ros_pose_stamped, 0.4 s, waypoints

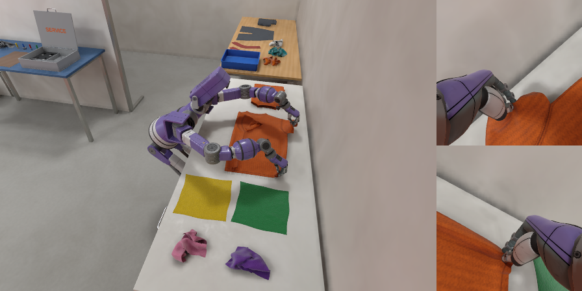R 749 -172 841, 10 2 -99, 99 -3 10, 0, tips 15 38 125, 22 52 126, 3 51 126, -12 47 122. L 742 290 879, 9 2 -100, -100 -1 -9, 0, tips 15 -49 120, 25 -55 125, 3 -54 125, -12 -50 122. Base. Camera 764 -1293 1956, -26 71 -66, 93 36 2
right_pose: {position: {x: 0.7487, y: -0.1721, z: 0.8406}, orientation: {x: 0.717, y: 0.695, z: 0.042, w: 0.028}}
right_gripper: {position: 0.0000}
right_thumb: {thumb_x: 0.0155, thumb_y: 0.0379, thumb_z: 0.1252}
right_index: {index_x: 0.0217, index_y: 0.0521, index_z: 0.1262}
right_middle: {middle_x: 0.0026, middle_y: 0.0510, middle_z: 0.1259}
right_ring: {ring_x: -0.0124, ring_y: 0.0471, ring_z: 0.1219}
left_pose: {position: {x: 0.7416, y: 0.2901, z: 0.8787}, orientation: {x: -0.710, y: 0.703, z: -0.025, w: 0.040}}
left_gripper: {position: 0.0000}
left_thumb: {thumb_x: 0.0152, thumb_y: -0.0492, thumb_z: 0.1201}
left_index: {index_x: 0.0255, index_y: -0.0555, index_z: 0.1254}
left_middle: {middle_x: 0.0035, middle_y: -0.0543, middle_z: 0.1247}
left_ring: {ring_x: -0.0121, ring_y: -0.0498, ring_z: 0.1216}
base: {forward: 0.0000, left: 0.0000, turn_left: 0.000}

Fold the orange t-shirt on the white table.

right_pose: {position: {x: 0.7340, y: -0.1757, z: 0.8517}, orientation: {x: 0.716, y: 0.693, z: 0.070, w: 0.047}}
right_thumb: {thumb_x: 0.0204, thumb_y: 0.0770, thumb_z: 0.1045}
right_index: {index_x: 0.0182, index_y: 0.0266, index_z: 0.1139}
right_middle: {middle_x: 0.0048, middle_y: 0.0393, middle_z: 0.1198}
right_ring: {ring_x: -0.0124, ring_y: 0.0474, ring_z: 0.1215}
left_pose: {position: {x: 0.7066, y: 0.2842, z: 0.9152}, orientation: {x: -0.708, y: 0.701, z: -0.047, w: 0.070}}
left_thumb: {thumb_x: 0.0192, thumb_y: -0.0716, thumb_z: 0.1069}
left_index: {index_x: 0.0193, index_y: -0.0357, index_z: 0.1162}
left_middle: {middle_x: 0.0045, middle_y: -0.0446, middle_z: 0.1196}
left_ring: {ring_x: -0.0121, ring_y: -0.0500, ring_z: 0.1216}
